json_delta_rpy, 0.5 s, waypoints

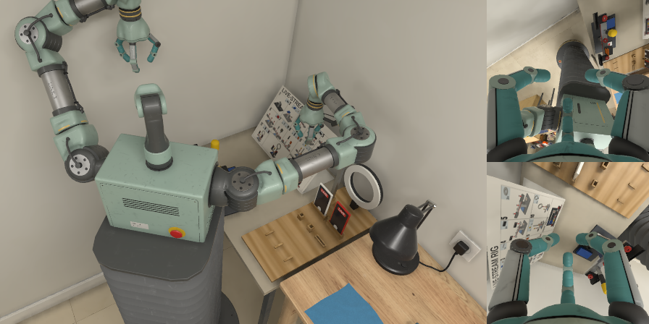R 497 -398 338, -1 0 -100, -59 81 1, 32, tips 0 -24 147, 20 12 146, -21 12 146. L 363 171 651, -1 0 -100, 69 -72 -1, 59, tips 0 38 139, 32 -19 139, -32 -19 139. Base. Camera -613 -287 1340, 68 7 -73, 17 -98 6

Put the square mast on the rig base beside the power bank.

{"right": {"position": {"x": -35.9, "y": -145.9, "z": -15.4}, "rotation": {"roll": 0.0, "pitch": -0.5, "yaw": 3.6}, "thumb": {"thumb_x": 0.0, "thumb_y": 0.2, "thumb_z": 0.2}, "index": {"index_x": 0.3, "index_y": 0.1, "index_z": 0.1}, "middle": {"middle_x": -0.3, "middle_y": 0.2, "middle_z": 0.1}}, "left": {"position": {"x": -0.4, "y": -0.3, "z": 0.2}, "rotation": {"roll": 0.0, "pitch": -0.1, "yaw": 0.0}, "thumb": {"thumb_x": 0.0, "thumb_y": 0.1, "thumb_z": 0.2}, "index": {"index_x": 0.3, "index_y": -0.1, "index_z": 0.1}, "middle": {"middle_x": 0.2, "middle_y": -0.2, "middle_z": 0.1}}, "base": {"forward": -0.1, "left": 0.1, "turn_left": 0.0}}
